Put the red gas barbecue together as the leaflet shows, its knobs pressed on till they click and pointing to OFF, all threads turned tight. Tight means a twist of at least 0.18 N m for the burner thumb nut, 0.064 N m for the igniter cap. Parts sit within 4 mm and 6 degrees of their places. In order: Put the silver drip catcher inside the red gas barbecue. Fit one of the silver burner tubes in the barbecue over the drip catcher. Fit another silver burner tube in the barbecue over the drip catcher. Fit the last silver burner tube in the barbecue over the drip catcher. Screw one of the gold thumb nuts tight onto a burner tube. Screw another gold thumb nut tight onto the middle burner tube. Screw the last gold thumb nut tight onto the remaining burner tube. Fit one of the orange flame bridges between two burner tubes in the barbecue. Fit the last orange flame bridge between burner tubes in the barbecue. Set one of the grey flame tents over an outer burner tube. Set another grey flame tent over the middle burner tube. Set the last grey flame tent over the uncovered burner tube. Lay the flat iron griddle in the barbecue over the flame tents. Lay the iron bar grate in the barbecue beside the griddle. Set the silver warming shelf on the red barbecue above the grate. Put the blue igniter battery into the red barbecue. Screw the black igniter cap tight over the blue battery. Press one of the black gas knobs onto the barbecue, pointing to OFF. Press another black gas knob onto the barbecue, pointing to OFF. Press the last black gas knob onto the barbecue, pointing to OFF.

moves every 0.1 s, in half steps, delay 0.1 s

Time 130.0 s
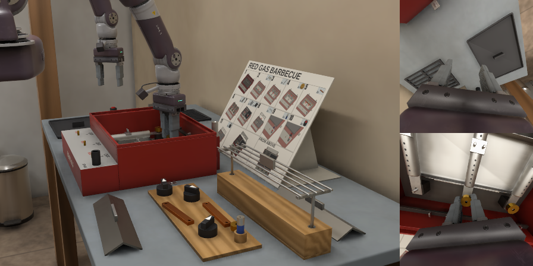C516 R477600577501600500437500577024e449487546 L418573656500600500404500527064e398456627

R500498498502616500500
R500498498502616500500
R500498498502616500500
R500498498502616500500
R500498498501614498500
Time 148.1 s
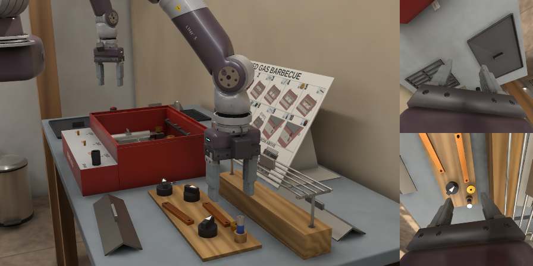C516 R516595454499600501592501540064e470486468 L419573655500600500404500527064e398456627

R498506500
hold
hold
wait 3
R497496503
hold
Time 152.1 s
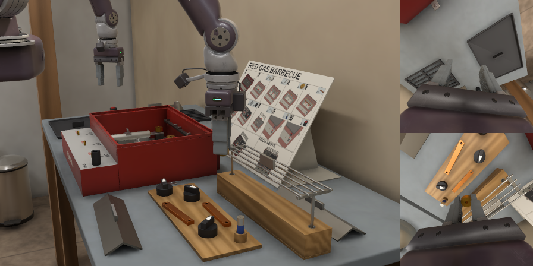C516 R511577480500600500506500600024e466466485 L419573656500600500404500527064e398456627

R479488560502418501500
R479490560500418502500
R479492558500418500500
R479492558502418500500
R481492558502418500500
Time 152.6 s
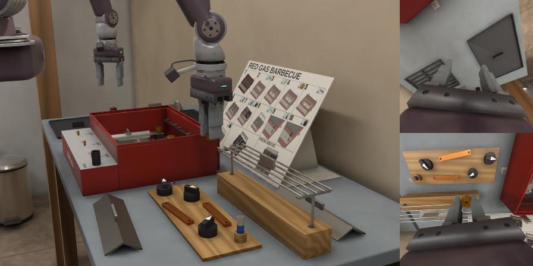C516 R506575495500600500440500580024e464462493 L419573656500600500404500527064e398456627

R479494557500418500500
R479496557500418500500
R481496558500418502500
R481496558502418501500
R480498556502418500500
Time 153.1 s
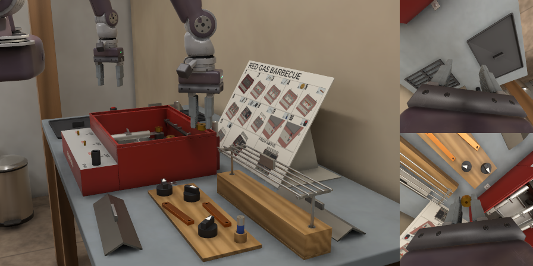C516 R501574511500600499401500513024e461460503 L418573656500600500404500527064e398456627

R480498556502418500500
R479500557500418500500
R479502557500418500500
R480506556502418500500
R480508556502418501500
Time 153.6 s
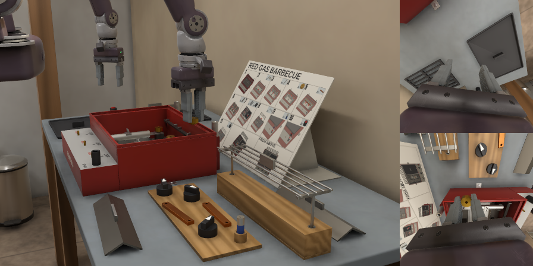C516 R495574527500600499421500439024e458460513 L418573656500600500404500527064e398456627

R480512556502418500500
R480518556502418500500
R479530557500418500500
R480538556502422500500
R484554545502436500500
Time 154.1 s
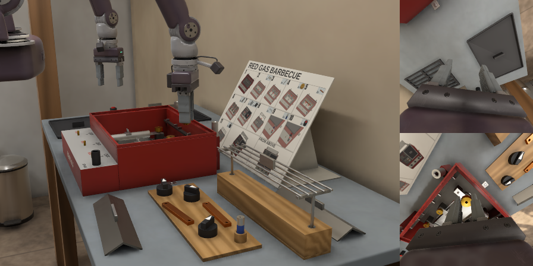C516 R490579543500600499487499401024e456464523 L418573656500600500404500527064e398456627

R489564531502452500500
R494556516502472500500
R497538503
R497518497
hold
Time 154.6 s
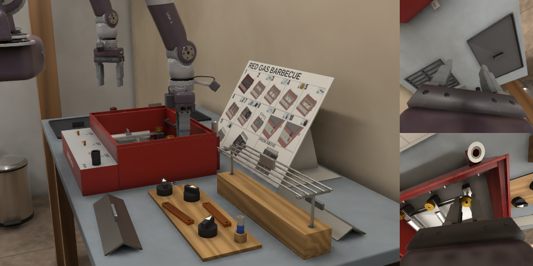C516 R488593551500600500525500403024e457477530 L419573656500600500404500527064e398456627

R500498498500500500500
hold
hold
hold
hold
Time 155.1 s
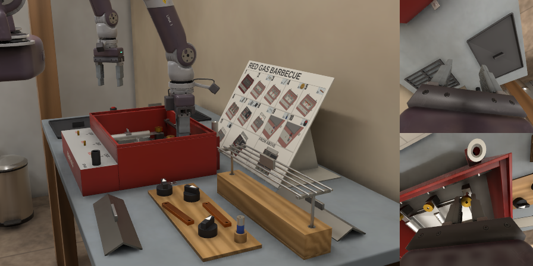C516 R488594551500600500525500403024e458477530 L418573656500600500404500527064e398456627

R499498496
R499498494
hold
hold
R500498498
hold
R500498498
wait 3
R500500498
R504504499
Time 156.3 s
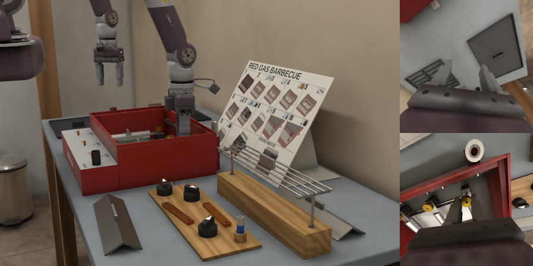C516 R488594551500600500525500403024e458477530 L418573656500600500404500527064e398456627

R504506499
R501508498500500498500
R500510498
R500510498
R500510498
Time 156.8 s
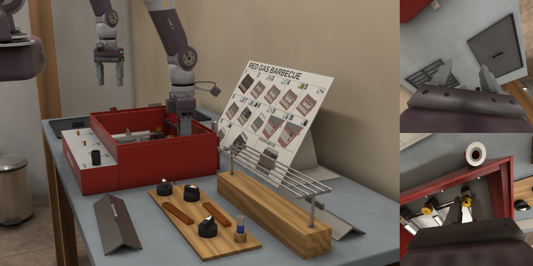C516 R488597551501600500525499403024e458480530 L418573656500600500404500527064e398456627

R499510496
R500510498
R500508498
R500498498
hold
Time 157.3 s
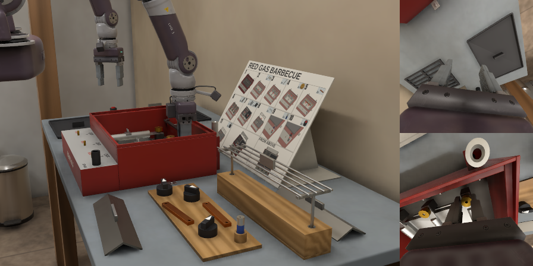C516 R489599551501600500525500403023e459482530 L418573656500600500404500527064e398456627

hold
hold
hold
hold
R498498499500508500500
R498498499502548500500
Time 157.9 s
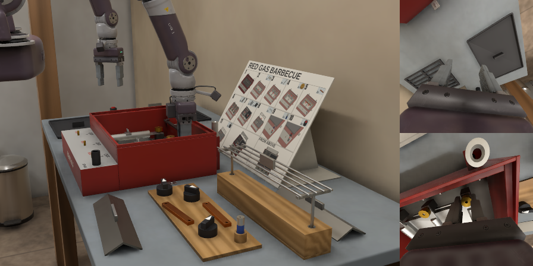C516 R489599551501600500524499403023e459482530 L418573656500600500404500527064e398456627

R498498499502592500500
R498498499500610500500
R498498499502614500500
R498498500502614500500
R498498500500614500500
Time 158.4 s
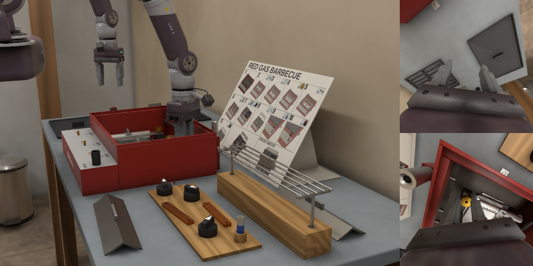C516 R489599550501600500432500427023e459482530 L418573656500600500404500527064e398456627

R500498500502614500500
R500498500502614500500
R500498500500614498500
R500498500500614498500
R500498502501614498500
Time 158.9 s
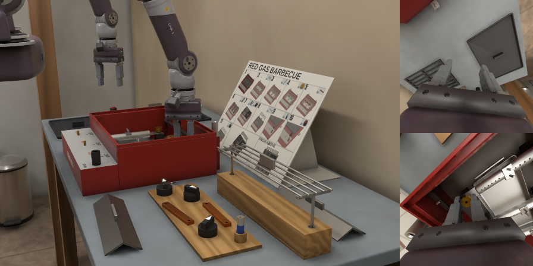C516 R488599550500600499401501516023e459482530 L418573656500600500404500527064e398456627

R500498502501616498500
R502498501501614498500
R502498500501614498500
R502498500501614498500
R502498500501614498500
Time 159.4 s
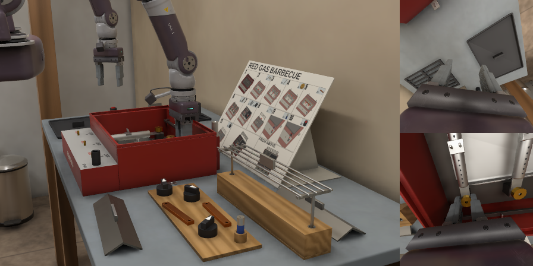C516 R488599551500600500468500595023e459482530 L418573656500600500404500527064e398456627

R502498500501614498500
R502498500501614498500
R502498500501614498500
R502496500501614498500
R501496498501614498500
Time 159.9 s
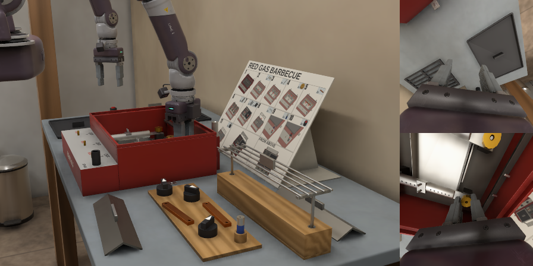C516 R488599551500600500568500573023e459482530 L418573656500600500404500527064e398456627

R501496498501616498500
R501496498500616498500
R501496498500608498500
R501496498500582498500
R500496498500554498500
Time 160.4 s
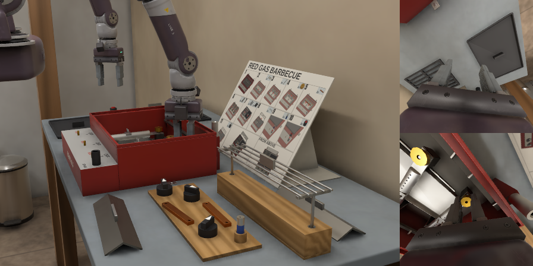C516 R488599551500600500598500478023e459482530 L418573656500600500404500527064e398456627

R500496498500540498500
R500496498500538498500
R500496498500538498500
R500496498500534498508
R500496498500522498500
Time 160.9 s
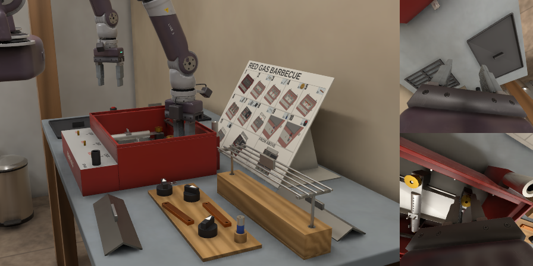C516 R488599551500600500582500442023e459482530 L418573656500600500404500527064e398456627

R500496498500500500510
R500494498500452500508
R497492497500408500500
R497494497500388500500
R499498496500386500500
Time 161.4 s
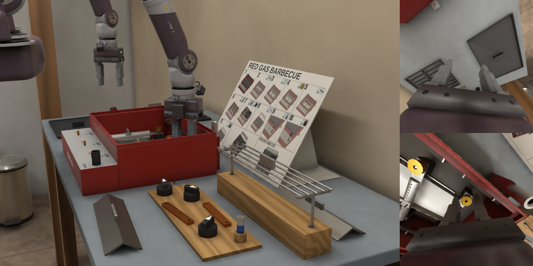C516 R489598551501600500598499479032e458481530 L418573656500600500404500527064e398456627

R499500496500386500500
R498498499500384500500
R498498499498384500500
R500500498498386500500
R500500498500386502500
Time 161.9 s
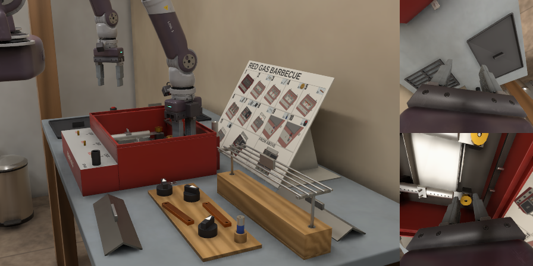C516 R489598551501600500563500577032e458481530 L418573656500600500404500527064e398456627

R500498498500386502500
R499498496500384500500
R497498497500384500500
R498498499500386500500
R500498498500386500500
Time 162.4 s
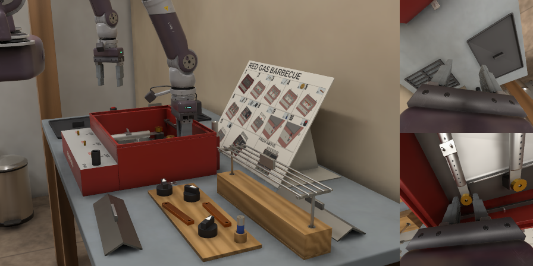C516 R488598551501600500460500592032e458481530 L418573656500600500404500527064e398456627

R500498498500384500500
R500498498500384500500
R498498499498386500500
R498498499498386500500
R500498498500384500500
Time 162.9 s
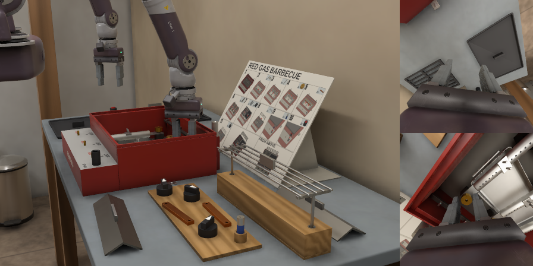C516 R488598551500600500400500507032e458481530 L418573656500600500404500527064e398456627

R499498496500384500500
R499498496500386500500
R500500498500386500500
R500502498500386500500
R498502499500386500500
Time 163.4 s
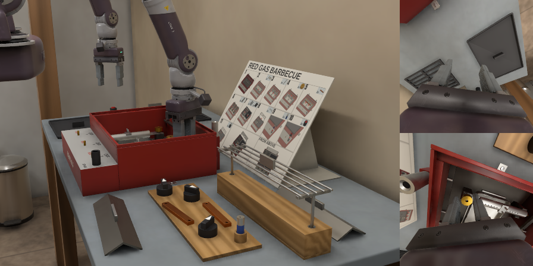C516 R489598551501600500448500415032e459481530 L418573656500600500404500527064e398456627

R498502499500384500500
R500504498500392500500
R500502498500434500500
R499500496500478500500
hold
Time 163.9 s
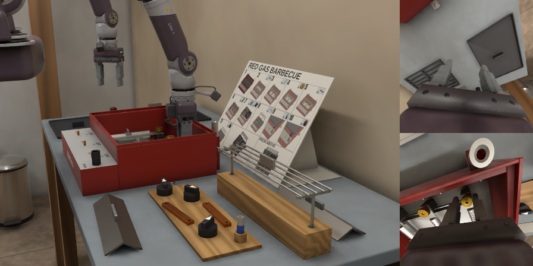C516 R489599551501600500529499404032e459482531 L418573656500600500404500527064e398456627

hold
R498498499502548500489
R498498499502598500500
R498498499500614500500
R498498499500614500500
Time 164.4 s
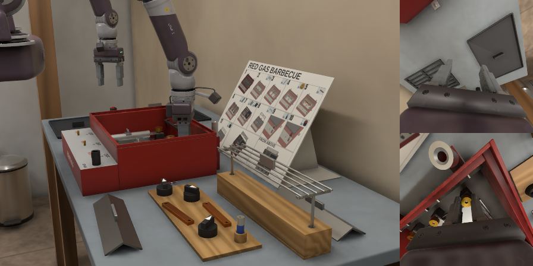C516 R489599551501600500483500402024e459482530 L418573656500600500404500527064e398456627

R498498500500614500500
R498498500500616500500
R498498500502616500500
R498498500502610500500
R500498500502582500500
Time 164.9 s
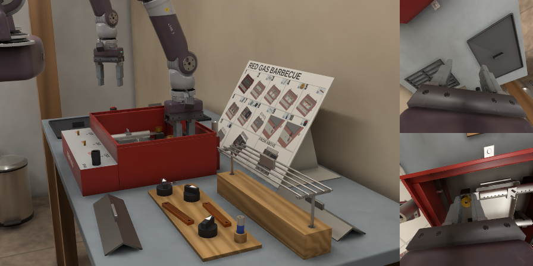C516 R488600550501600500405500470024e459482530 L418573656500600500404500527064e398456627

R500498502502554500500
R500498502500540500500
R500498502500538498500
R500498502501538498500
R500498502502542500500
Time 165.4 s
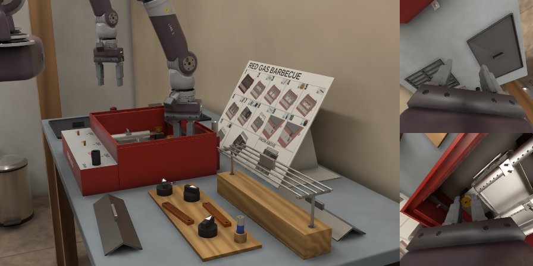C516 R488600550501600499402501519024e459482531 L418573656500600500404500527064e398456627

R500498502502570500500
R500498502501600498500
R502496501501612498500
R502496501501614498500
R502496501501614498500
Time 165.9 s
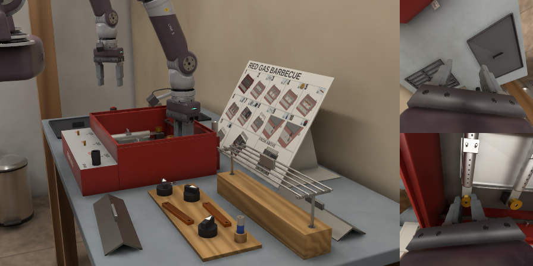C516 R488600550500600499446501584024e459482531 L418573656500600500404500527064e398456627

R502496500501614498500
R502496500501616498500
R502496500501610498500
R502496500501582498500
R502496500501554498500
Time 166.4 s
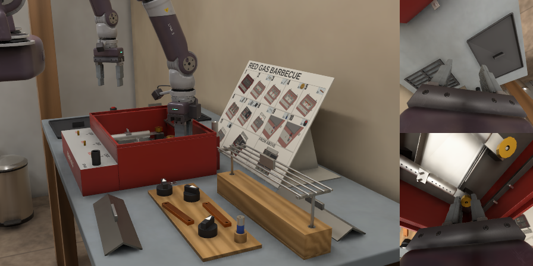C516 R488600551500600500546500589024e459482530 L418573656500600500404500527064e398456627

R501496498501542498500
R501496498501538498500
R501496498500538500500
R501496498500542500500
R501496498500570498500
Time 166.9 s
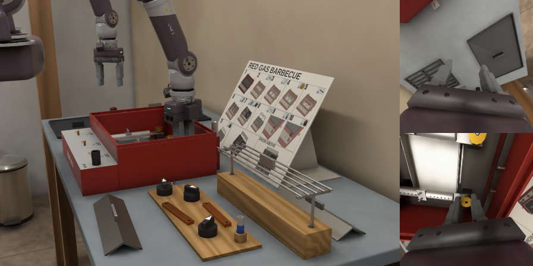C516 R488600551500600500577500564024e459482530 L418573656500600500404500527064e398456627

R501496498500600498500
R501496498501612498500
R501496498501614498500
R501496498500614498500
R500496498500608498500
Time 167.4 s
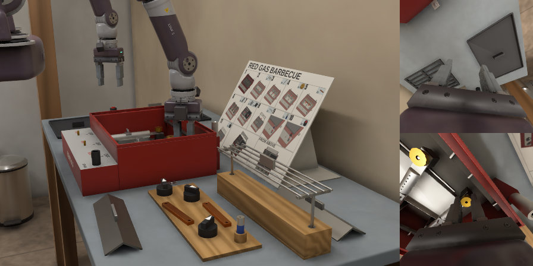C516 R488600551500600500596500474024e459483530 L418573656500600500404500527064e398456627

R500496498501568498500
R500496498502516500510
R500492498500456500508
R497490497498408500500
R497494497500388500500
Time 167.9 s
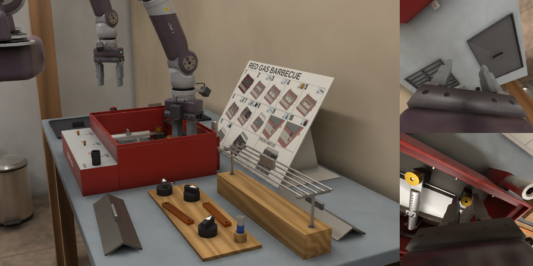C516 R489599551501600500591499458032e459482530 L418573656500600500404500527064e398456627

R500498498500384500500
R500498498500384500500
R498498499500386500500
R497498497500386500500
R497500497498384500500
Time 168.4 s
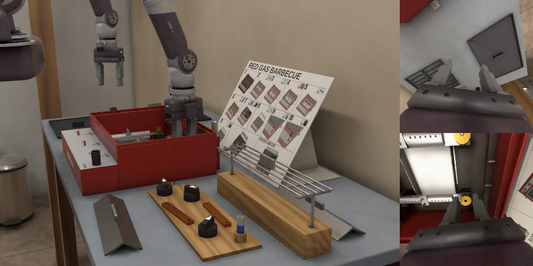C516 R489598551501600500579499561032e458481530 L418573656500600500404500527064e398456627

R499500496498384500500
R500498498500386502500
R500498498500386502500
R500498498500386500500
R500498498500384500500
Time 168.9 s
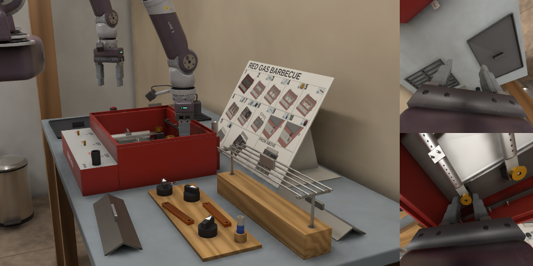C516 R489598551500600500482500598032e459481530 L418573656500600500404500527064e398456627

R498498499500384500500
R498498499500386500500
R500498498498386500500
R500498498498384500500
R499500496500384500500
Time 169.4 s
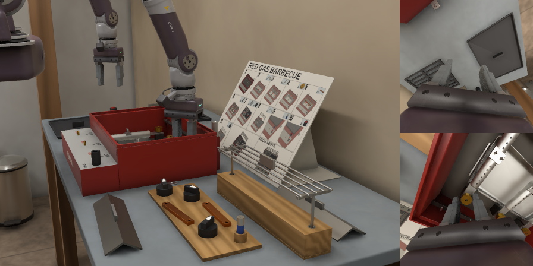C516 R489598551500600500404500529032e459481530 L418573656500600500404500527064e398456627

R497500497500384500500
R498498499500386500500
R500496498500386500500
R500498498500386500500
R500500498500384500500
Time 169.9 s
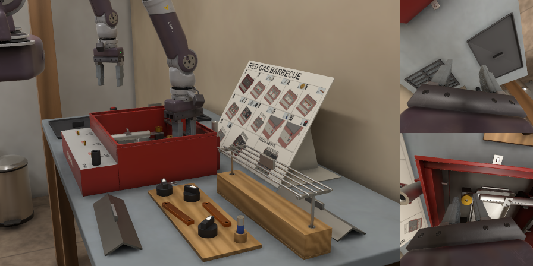C516 R489598551501600500431500428032e459481530 L418573656500600500404500527064e398456627

R500502498500384500500
R500504498500386500500
R500504498500394500500
R499502496500432500500
hold
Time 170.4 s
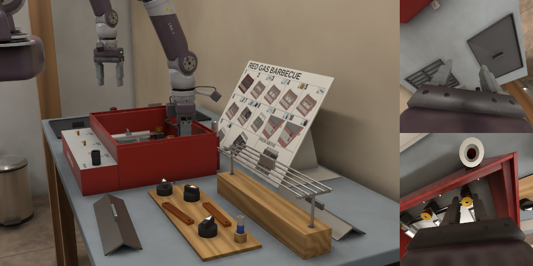C516 R489599551501600500525500403032e459482531 L418573656500600500404500527064e398456627

hold
R498498499
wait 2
R500498498500548500489
R500498498502596500500
R498498499502614500500
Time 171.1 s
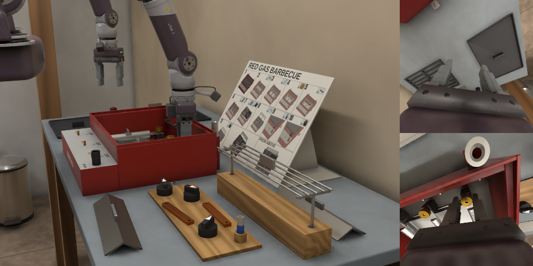C516 R489599551501600500515500401024e459482531 L418573656500600500404500527064e398456627

R498498499500616500500
R498498500500616500500
R498498500500614500500
R498498500502614500500
R498498500502616500500
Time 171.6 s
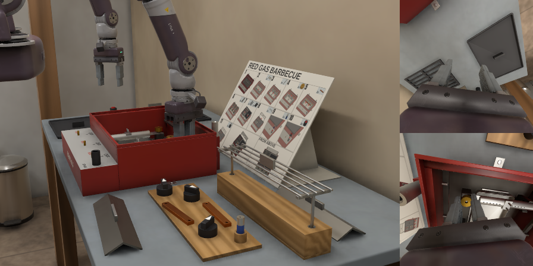C516 R489599550500600500420500441024e459482530 L418573656500600500404500527064e398456627

R500498500500614500500
R500498502500608500500
R500498502502582500500
R500498502501554498500
R500498502501542498500
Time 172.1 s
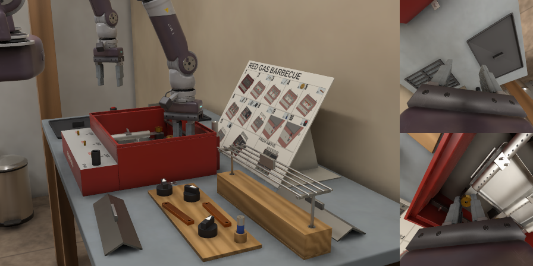C516 R488600550500600500406500534024e459482530 L418573656500600500404500527064e398456627

R502498501502538500500
R502498501502538500500
R502498501502542500500
R502498501501570498500
R502498501501598498500
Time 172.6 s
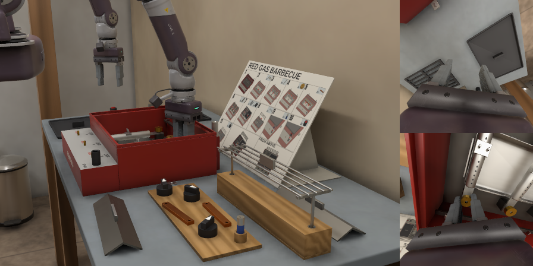C516 R488600550500600500427500568024e459482530 L418573656500600500404500527064e398456627

R502498501501612498500
R502498500501614498500
R502498500502614500500
R502498500502616500500
R502498500501616498500
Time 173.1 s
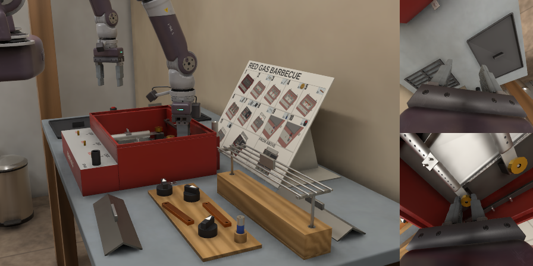C516 R488600551500600500519500598024e459482530 L418573656500600500404500527064e398456627

R502498500501616498500
R501498498501614498500
R501498498501614498500
R501498498500614498500
R501496498500610498500
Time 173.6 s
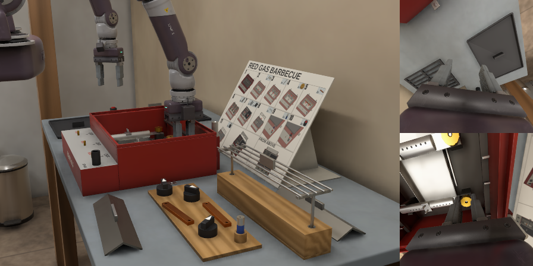C516 R488600551500600500596500528024e459482530 L418573656500600500404500527064e398456627

R501496498501584498500
R500496498501554498500
R500496498500540500500
R500496498500538500500
R500496498500538500500
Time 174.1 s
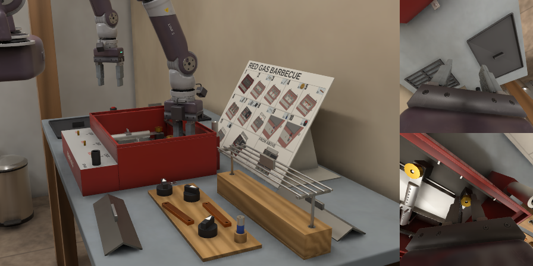C516 R488600551500600500591500458024e459483530 L418573656500600500404500527064e398456627

R500496498500536498500
R500496498501522498500
R500496498502500500510
R500494498500452500508
R499492496498408500500
